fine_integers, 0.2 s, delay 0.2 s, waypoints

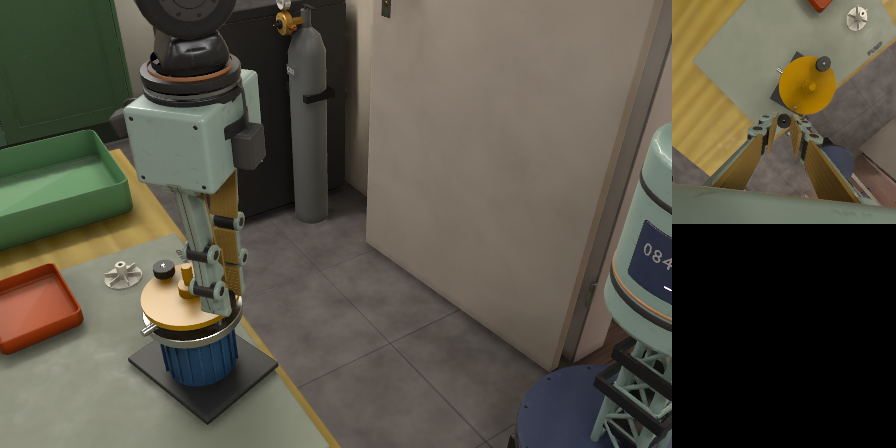R 858 -139 209, 0 0 -100, -76 -65 0, 25. Camera 1039 391 671, -44 -70 -57, -84 54 0
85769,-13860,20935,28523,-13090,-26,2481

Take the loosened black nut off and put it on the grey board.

85839,-12283,19403,26112,-17412,-32,1541
